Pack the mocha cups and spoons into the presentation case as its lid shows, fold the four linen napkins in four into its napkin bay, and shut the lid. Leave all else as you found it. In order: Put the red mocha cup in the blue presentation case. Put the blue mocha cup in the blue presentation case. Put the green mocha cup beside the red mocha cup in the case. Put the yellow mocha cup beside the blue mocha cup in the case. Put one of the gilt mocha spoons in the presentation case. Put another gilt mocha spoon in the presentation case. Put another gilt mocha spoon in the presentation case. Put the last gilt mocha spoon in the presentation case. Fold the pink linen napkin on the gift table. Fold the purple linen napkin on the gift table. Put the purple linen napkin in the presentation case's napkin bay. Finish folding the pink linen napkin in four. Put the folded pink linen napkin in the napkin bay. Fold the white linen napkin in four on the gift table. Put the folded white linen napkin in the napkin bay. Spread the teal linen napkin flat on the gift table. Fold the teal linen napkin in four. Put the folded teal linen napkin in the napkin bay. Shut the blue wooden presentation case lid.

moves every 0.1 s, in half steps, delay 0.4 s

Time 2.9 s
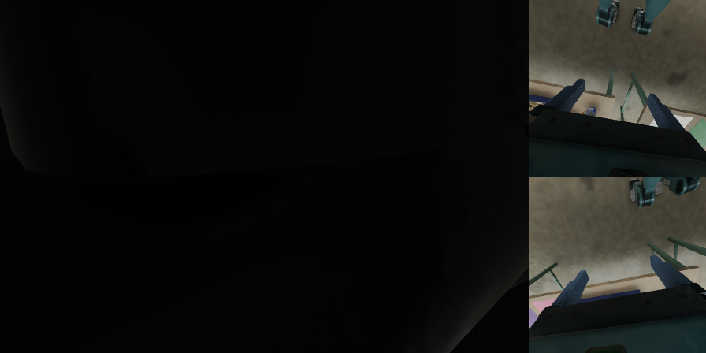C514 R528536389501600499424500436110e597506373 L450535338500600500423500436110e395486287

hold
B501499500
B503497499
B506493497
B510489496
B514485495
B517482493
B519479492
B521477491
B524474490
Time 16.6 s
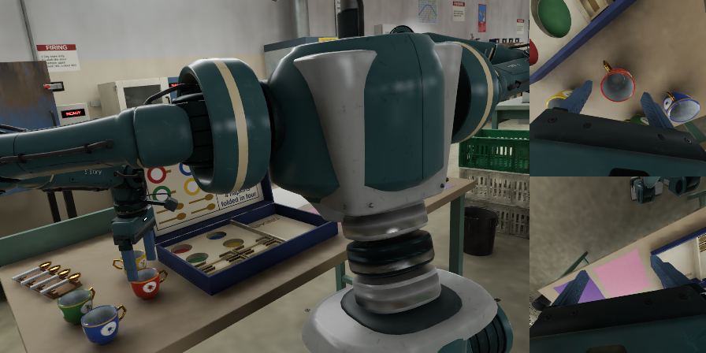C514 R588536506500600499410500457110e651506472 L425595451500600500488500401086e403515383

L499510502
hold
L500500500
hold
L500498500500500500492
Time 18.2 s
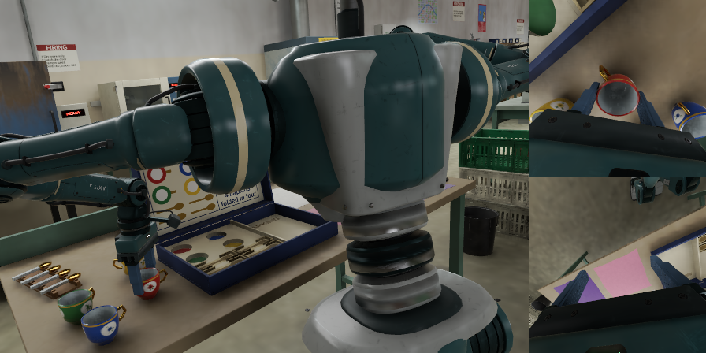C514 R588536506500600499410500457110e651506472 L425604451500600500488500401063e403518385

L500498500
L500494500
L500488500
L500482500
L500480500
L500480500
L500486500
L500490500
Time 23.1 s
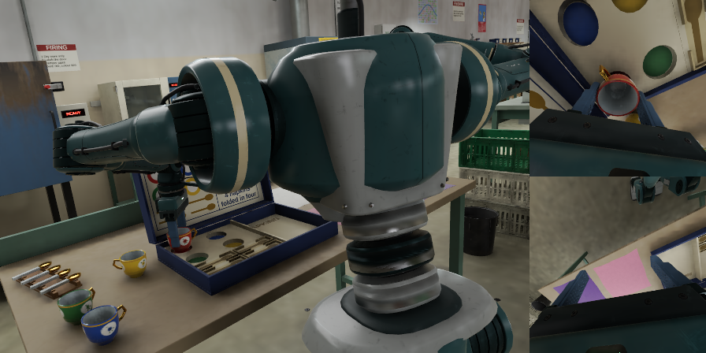C514 R588536506500600499410500457110e651506472 L436598495500600500493500400063e416519425

hold
L500506500500498500510
L500506500500498500508
hold
hold
hold
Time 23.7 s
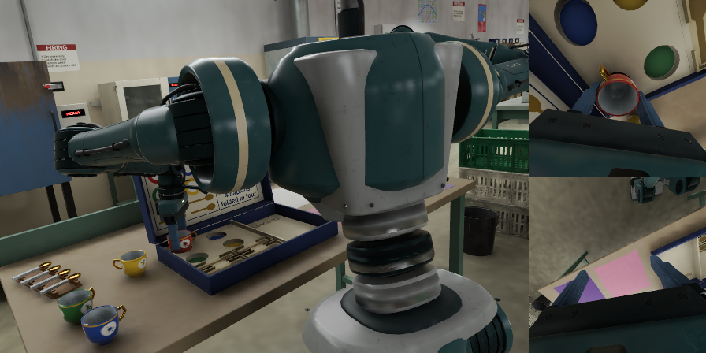C514 R588536506500600499410500457110e651506472 L436599494500600500493500400063e416521426

hold
L500492500
L500482500
L500468500
L500456500
L500450497
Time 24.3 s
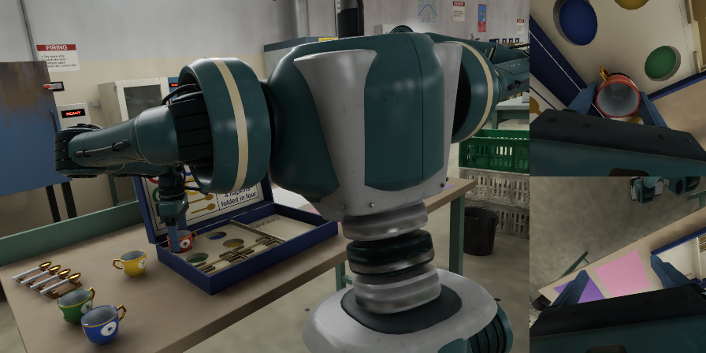C514 R588536506500600499410500457110e651506472 L436600494500600500494500400071e416521426

L497450490501500498515
L493462472
L487472453500498500500
L483486433499496502500
L478494419500496500500
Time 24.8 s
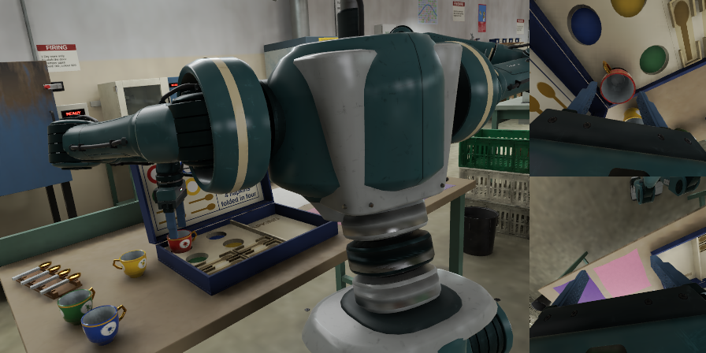C514 R588536506500600499410500457110e651506472 L436590494500600500494500400071e415517424

L477498411500494500500
L475498409498494499500
L477498411498494499500
L477498411
L477498411500496500500
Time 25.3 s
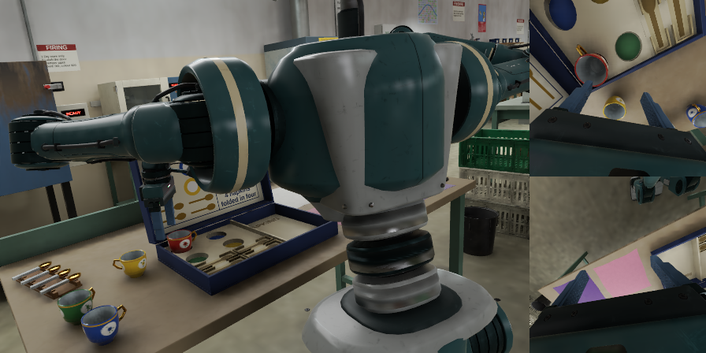C514 R588536506500600499410500457110e651506472 L432584478500600501497501400086e408513411

L477500411498494499500
L478500409497494500500
L477498411497496500500
L475498409500496500500
L475498409500494500500
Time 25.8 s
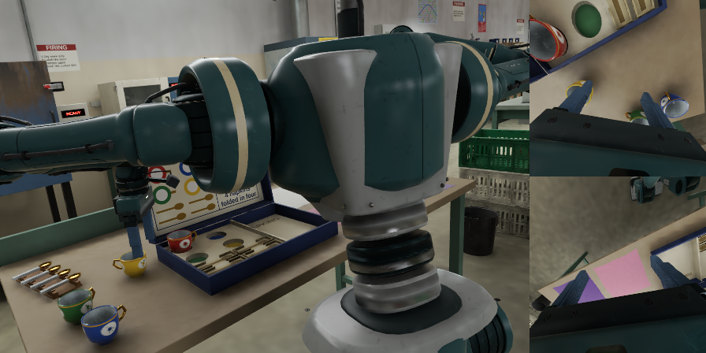C514 R588536506500600499410500457110e651506472 L425583454500600501502501400086e403513386

L478498409500494500500
L479500415498494499500
L480508423
Re500498500 L484516438498496499500e532506439
L490528460
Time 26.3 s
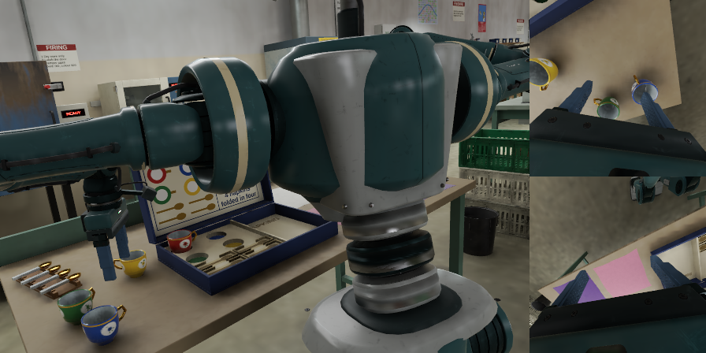C514 R588536506500600499410500457110e651506472 L419583430500600501507501400086e407512360

L494536481
L496534492499500502500
L498524499
hold
hold
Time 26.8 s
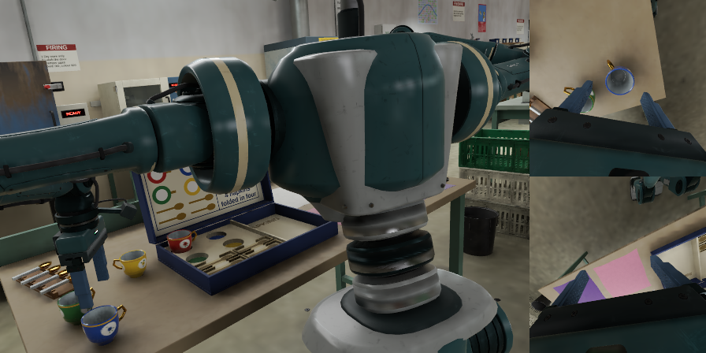C514 R588536506500600499410500457110e651506472 L415587415501600500510500400086e415513342

L500500500
hold
L500502500
L500506500
L500510500
L500518500
L500528500
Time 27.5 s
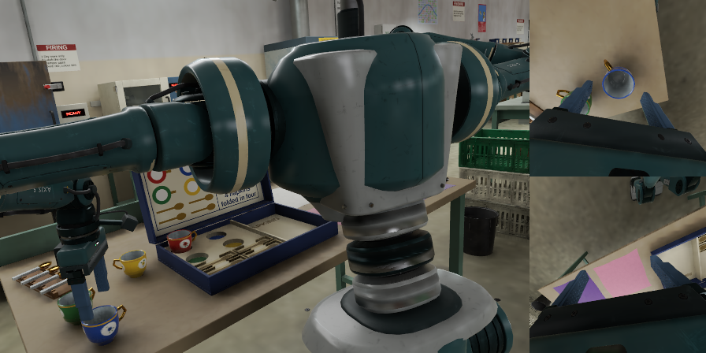C514 R588536506500600499410500457110e651506472 L414591414500600500510500400086e415512342

L500532500
L501534498
L500532500
L500530500
L500524500
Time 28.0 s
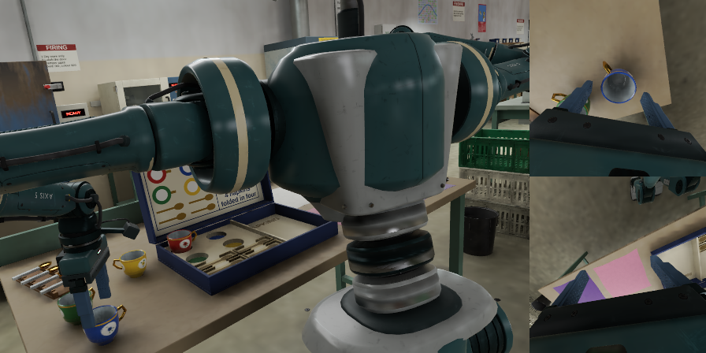C514 R588536506500600499410500457110e651506472 L415596414500600500510500400086e414512344

L500514500
L500506500
hold
hold
hold
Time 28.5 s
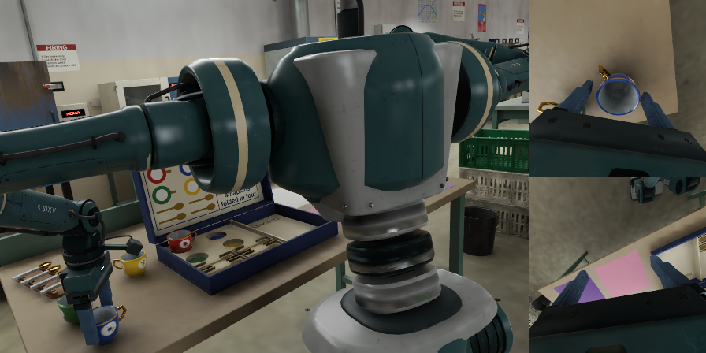C514 R588536506500600499410500457110e651506472 L415603414500600500510500400086e412513347

L500500500500500500492
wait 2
L500500500500500500492
hold
L500500500500500500492
hold
